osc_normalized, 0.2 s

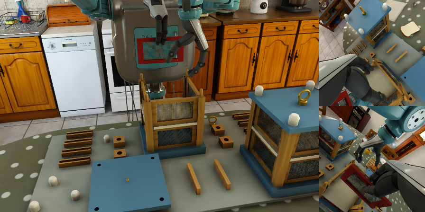R 445 -34 375, -1 0 -100, 100 0 -1, 4, tips 15 38 125, 21 58 125, 4 57 126. L 576 5 328, 0 -56 -83, 0 -83 56, 70, tips 15 -4 125, 21 -89 126, 4 -89 126. Base. Camera 1287 -175 591, -87 13 -48, 17 99 -3

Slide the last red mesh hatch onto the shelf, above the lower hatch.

[-0.073, 0.069, -0.096, 0.000, 0.000, 0.000, 1.00, 0.000, 0.000, 0.000, 0.000, 0.000, 0.000, 0.000, 0.000, 0.000, 0.000, 0.000, 0.000, 0.000, 0.000, 0.000, -0.48, 0.000, 0.000, 0.000, 0.000, 0.000, 0.000, 0.000, 0.000, 0.000, 0.000, 0.000, 0.000]
